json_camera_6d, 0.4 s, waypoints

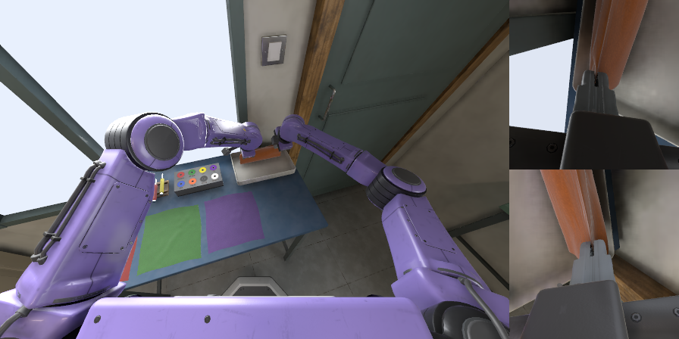R 105 -114 800, -13 15 98, -23 -97 12, 2. L -45 -80 776, -13 15 98, 23 97 -12, 2. Base. Head 0 52. Camera 652, 0 -62 -79
{"right": {"position": [0.105, -0.114, 0.800], "rotation": [-0.964, 0.212, -0.163, -0.232, -0.966, 0.117], "gripper": 0.002}, "left": {"position": [-0.045, -0.080, 0.776], "rotation": [0.964, -0.210, 0.163, 0.230, 0.966, -0.119], "gripper": 0.002}, "base": [0.000, 0.000, 0.000], "head": [0.000, 0.908]}

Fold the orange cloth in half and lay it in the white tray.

{"right": {"position": [0.113, -0.081, 0.802], "rotation": [-0.963, 0.212, -0.164, -0.232, -0.966, 0.116], "gripper": 0.002}, "left": {"position": [-0.038, -0.048, 0.778], "rotation": [0.964, -0.210, 0.162, 0.230, 0.966, -0.116], "gripper": 0.002}, "base": [0.000, 0.000, 0.001], "head": [-0.003, 0.910]}
